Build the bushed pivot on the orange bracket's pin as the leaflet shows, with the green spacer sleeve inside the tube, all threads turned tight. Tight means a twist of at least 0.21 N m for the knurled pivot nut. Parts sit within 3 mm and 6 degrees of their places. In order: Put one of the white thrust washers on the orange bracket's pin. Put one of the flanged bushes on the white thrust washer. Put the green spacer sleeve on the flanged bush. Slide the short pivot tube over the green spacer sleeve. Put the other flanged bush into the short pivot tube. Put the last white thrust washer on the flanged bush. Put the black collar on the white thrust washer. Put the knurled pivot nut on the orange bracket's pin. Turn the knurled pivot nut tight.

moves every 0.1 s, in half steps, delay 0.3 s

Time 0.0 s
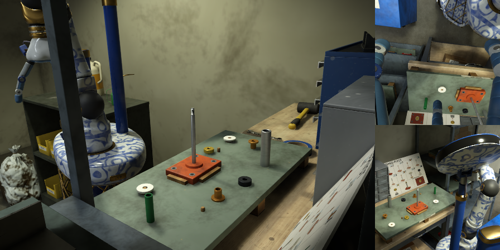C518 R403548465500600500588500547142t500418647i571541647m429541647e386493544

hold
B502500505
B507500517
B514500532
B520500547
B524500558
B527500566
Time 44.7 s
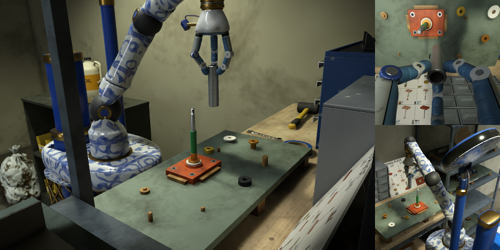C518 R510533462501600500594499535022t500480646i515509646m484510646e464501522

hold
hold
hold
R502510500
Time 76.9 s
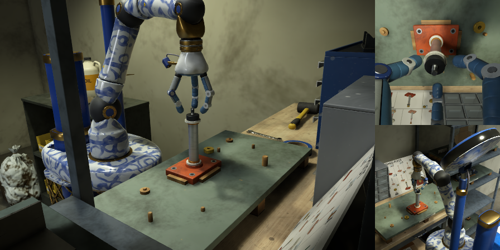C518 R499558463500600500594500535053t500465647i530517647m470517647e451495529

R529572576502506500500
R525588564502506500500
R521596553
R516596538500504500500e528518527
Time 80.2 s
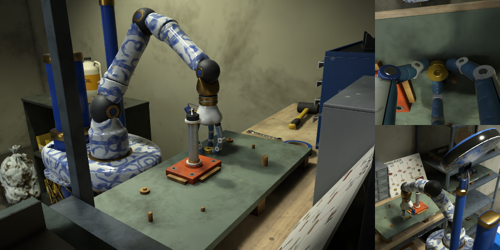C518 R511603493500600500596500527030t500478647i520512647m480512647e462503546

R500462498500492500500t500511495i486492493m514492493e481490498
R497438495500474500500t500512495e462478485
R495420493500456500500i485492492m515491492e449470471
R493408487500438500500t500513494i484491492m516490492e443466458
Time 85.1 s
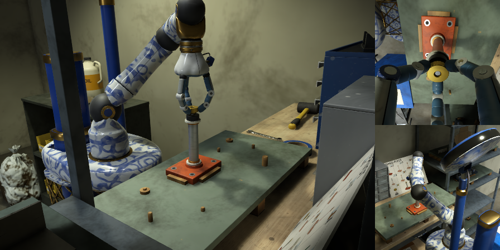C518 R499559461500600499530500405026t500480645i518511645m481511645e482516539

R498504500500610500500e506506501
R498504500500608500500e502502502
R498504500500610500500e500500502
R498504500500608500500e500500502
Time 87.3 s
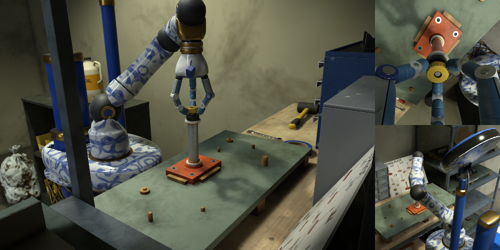C518 R499560461500600500412499547032t500476646i520512646m479512645e483517538

R500498498500390500500i502501501m498501501
R500498500500390500500t500498501
R500498500500388498500m498501501
R500498500500390498500t500499500i501501500
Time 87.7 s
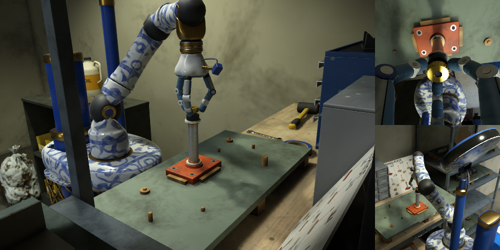C518 R498560461500600500405500468036t500474646i522513646m478513645e472507537

R500498500500390500500t500499500e450472475
R500500500500392500500
R500500500500390500500
R498498498500390500500
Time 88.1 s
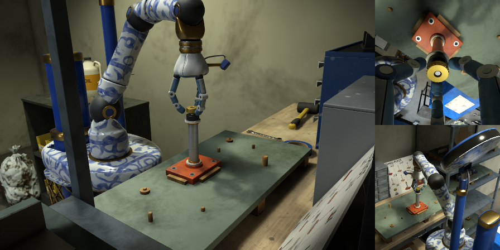C518 R498560461500600500461500408039t500472647i524514646m476513646e459499532

R500498500500390500500e469490476
R500500500500390500500
R500500500500388500500
R500498498500390500500
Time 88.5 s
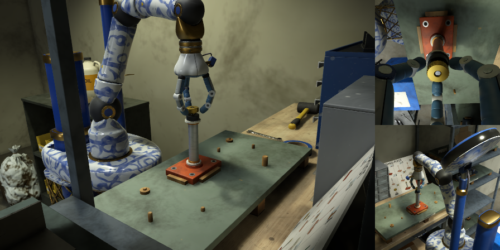C518 R498560461500600500541500409040t500472647i524514646m476514646e450495526

R500498500500392500500
R500500500500388502500
R500500500500388502500e497500496
R500500500500390500500
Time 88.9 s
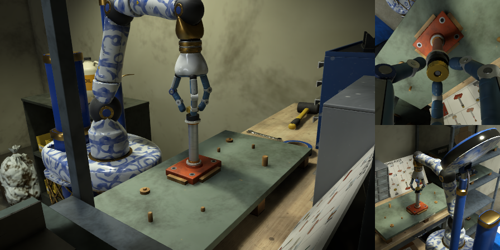C518 R499560461500600500595500469040t500472647i524514646m476514646e445493522

R500500500500390500500
R498500500500388500500
R500500500500390500500
R500500500500392500500
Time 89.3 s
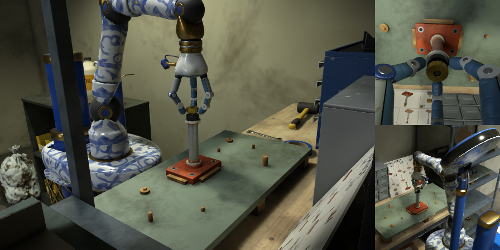C518 R499560461500600500587500550040t500472647i524514646m476514646e443493520

R500500500500398500500
R500500500500434500500
hold
hold
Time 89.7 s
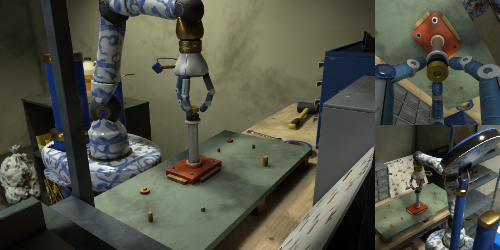C518 R499560461500600500523500597040t500472647i524514646m476514646e441493518

R500500500500500500500
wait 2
Rt500503500i498499500m502499500
Rt500505500i496498500m504498500
Rt500505500
Rt500505500i496498500m504498500
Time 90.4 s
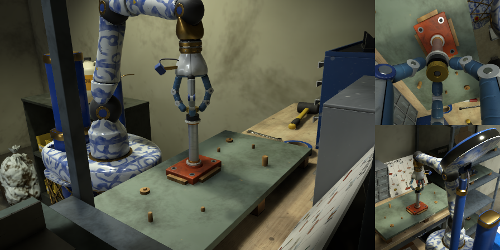C518 R499560461500600500504500600040t500472647i524514646m476514646e441493518

Rt500501500i500499500m501500500
Rt500505498i494496498m506497498
Rt500510496i489493495m512493495
Rt500506497i493496497m507496497
R500498500500508500500t500507497i493496496m508495496
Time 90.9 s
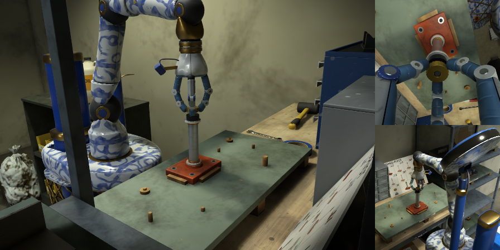C518 R499560461500600500504500600029t500478646i519511646m480511646e441493518

R500498500500546500500t500508497i492495496m509495496e505500507
R500500500500588500500i491495496m510494495
R500500500500608500500t500509496i489494495m511492494
R498500500500610500500t500511495i487494494m512491494
R498500500500610500500t500512495i485493493m513490493
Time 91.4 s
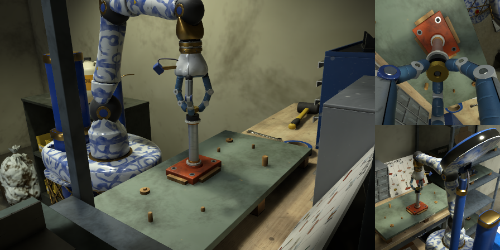C518 R499560461500600500527500596027t500478646i519510646m482511646e442493518

R500500500500612500500e510502508
R500500500500612500500t500512495i485492493m514490492
R500500500500610500500
R500500500500610500500e513502512
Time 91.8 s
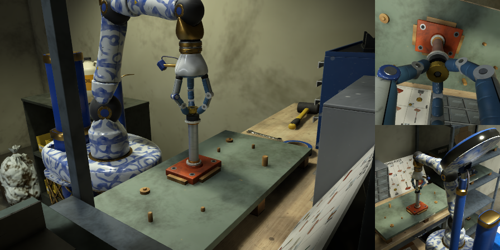C518 R499560461500600500589500545027t500479646i519511645m482511646e442493519

R500500500500610500500
R500500500500610500500
R500500500500610498500e518506517
R500500500500610498500
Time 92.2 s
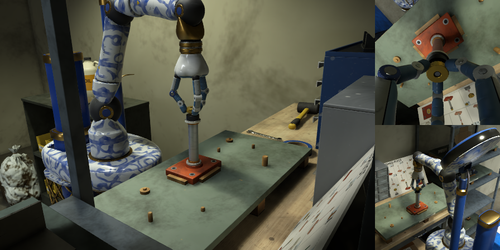C518 R499561461500600500593500464026t500479646i519510645m482511645e445493521

R500500500500612500500
R500500500500610500500e536512525
R500500500500610500500i485493493m513490493
R500500500500612500500
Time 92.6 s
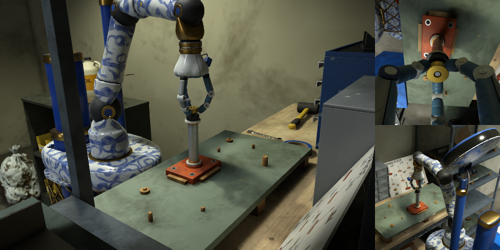C518 R499561461500600500536500407026t500479646i519510645m482511645e449494525

R500502500500610500500e551528533
R500502500498610500500
R500502500500610500500
R500502500500610500500
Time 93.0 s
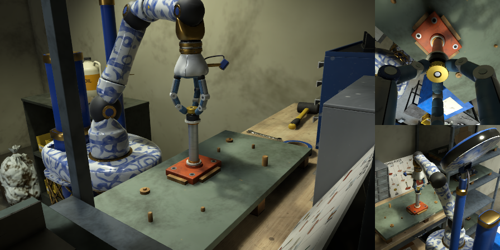C518 R499561461500600500456500410026t500479646i519510645m482511645e457498531

R500502500500610500500
R500502500500610502500
R500502500500612502500t500511495i485493493m512489493
R500504500500612500500e556550507
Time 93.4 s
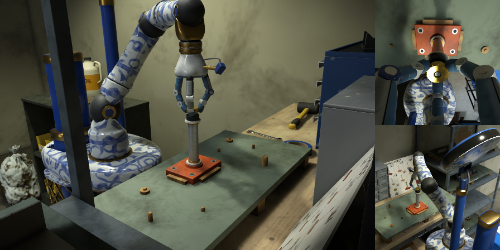C518 R499560461500600500404500472026t500479646i519511645m482511645e469505537

R498504500500602500500
R500504500500564500500
hold
Rt500512494i485493492m514490492
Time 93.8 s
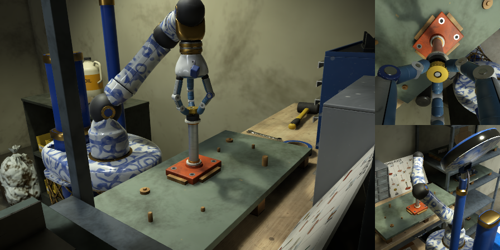C518 R499560461501600499415501552027t500479646i519511645m481510645e480514539

R500502500502500502500
Rt500513494i484492492m514489492
Rt500514494i483492491m515489491
R500502500500498500500t500511496i487494494m512491494
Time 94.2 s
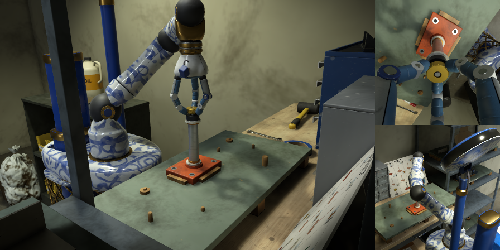C518 R499560461500600499426501567026t500479646i518511645m481510645e484518539

Rt500504498i495498498m504497498
R500502500500496500500t500499500i501500500m499500500
Rt500499500i501501500m499501500
R500502500500490500500t500498500i501501500m499501500
R500502500500454500500t500498500i502501500m498501500
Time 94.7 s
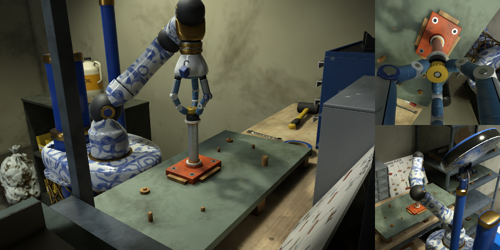C518 R499560461500600500426500567028t500478646i519511645m481510645e484518539

R500500500500414500500t500497500i502501500m498501500
R498498500500396500500t500498500
R500498500500390500500m499501500
R500498500500390500500t500499500i502501500m498501500
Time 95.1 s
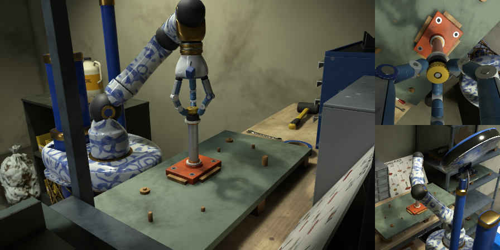C518 R499561461500600500412500548033t500475646i521513646m479512646e482516539

R500498500500390500500t500498501i502501501m498502501e450462486
R500498500500390500500i502501501
R500498500500390500500
R498498500500388500500
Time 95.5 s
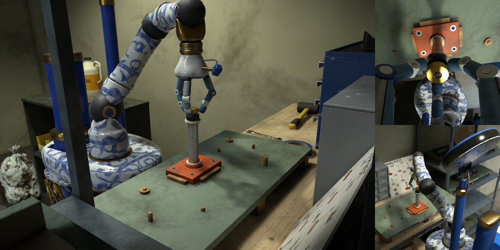C518 R499561461500600500405500468036t500474646i523513646m477513646e471506537

R498498500500388500500i501500500
R500498500500390500500
R500498498500390500500e460484471
R500498498500390500500
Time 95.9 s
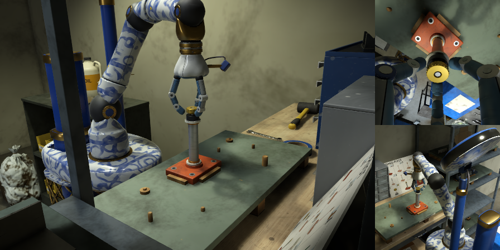C518 R498561461500600500460500408040t500472647i524514646m476514647e459499532

R500498500500390500500
R500498500500390500500
R500500500500390500500
R500500500500390502500
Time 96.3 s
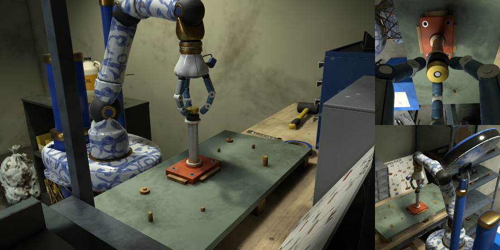C518 R499561461500600500541500409040t500472647i525514646m476514647e450495526

R500498500500392502500e495498493
R500498500500392500500
R500500500500390500500
R500500500500388502500
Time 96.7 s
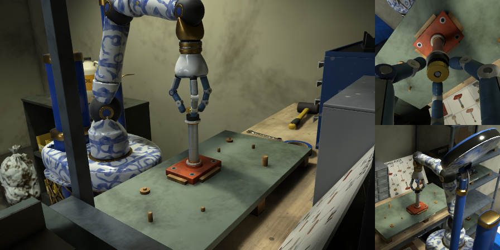C518 R498561461500600500595500470040t500472647i525514646m476514647e444493521

R500500500500390502500
R500500500500388500500
R498500500500388500500
R500498500500390500500
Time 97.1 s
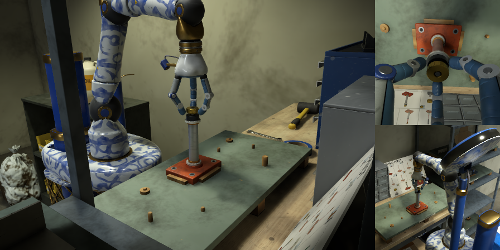C518 R499560461500600500587500549040t500472647i525514646m476514647e443493520

R502498500500398500500
R500500500500434500500
hold
hold
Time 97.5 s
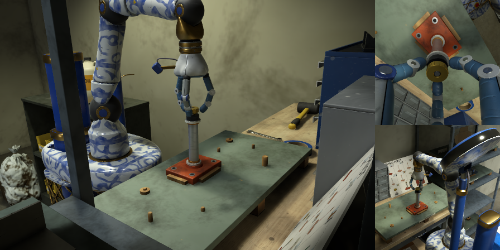C518 R499560461500600500523500597040t500472647i525514646m476514647e441493518

R500500500500500500500
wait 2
Rt500503500i498499500m502499500
Rt500505500i496498500m504498500
Rt500505500
Rt500505500i496498500m504497500
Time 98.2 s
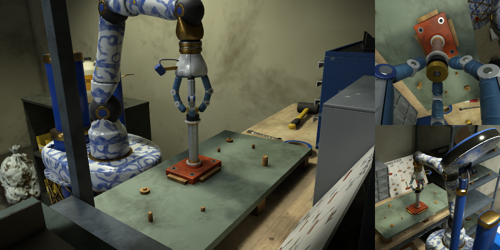C518 R499560461500600500504500600040t500472647i525514646m476514647e441492518

Rt500501500i499500500m501499500
Rt500506497i493496497m508495497
R500498500500508500500t500511495i487493494m514492493e507502505
R500500500500546500500t500512494i487492493m514492492e507502507
R500500500500588500500t500509496i490495495m511493494
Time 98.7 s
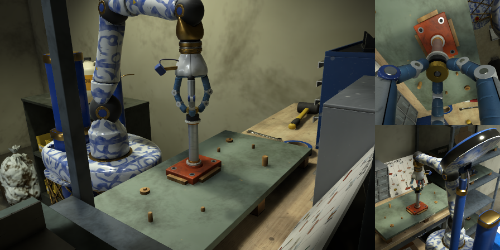C518 R499560461500600500504500600031t500477647i521512646m479512647e441492518

R500498500500608500500
R500498500500608500500t500511495i486494493m512490493
R498500500500610500500t500514494i483492492m515488491
R498500500500612500500t500515494i482492491m516488491e508500509
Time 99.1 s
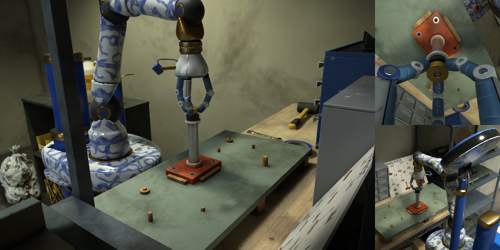C518 R499561461500600500537500593028t500478646i520510645m482512646e442493519

R500500500500612500500m517488490
R500500500500610498500
R500500500500610498500
R500500500500612500500t500513494m515488491e515504513
